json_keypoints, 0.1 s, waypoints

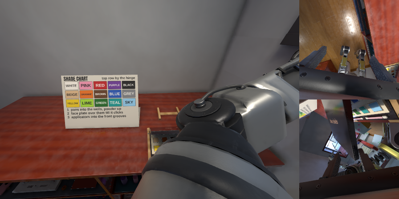R 19 -431 144, 58 79 -21, -68 32 -66, 46. L 442 146 370, 0 0 -100, 0 -100 0, 110. Base. Head -60 34. Camera 84 -77 467, 41 -72 -57, -87 -50 0
{"right": {"points": [-49.7, -526.2, 168.9, 41.9, -441.9, 165.6, -2.9, -420.9, 121.7]}, "left": {"points": [442.5, 145.3, 490.0, 442.4, 80.6, 369.9, 442.4, 210.6, 370.2]}, "base": [0.0, 0.0, 0.000], "head": [-1.052, 0.601]}

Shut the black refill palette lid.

{"right": {"points": [-52.6, -482.5, 140.6, 12.8, -381.0, 110.4, -23.5, -395.0, 57.0]}, "left": {"points": [442.6, 144.4, 490.3, 441.9, 79.7, 370.1, 443.2, 209.7, 370.4]}, "head": [-1.050, 0.600]}
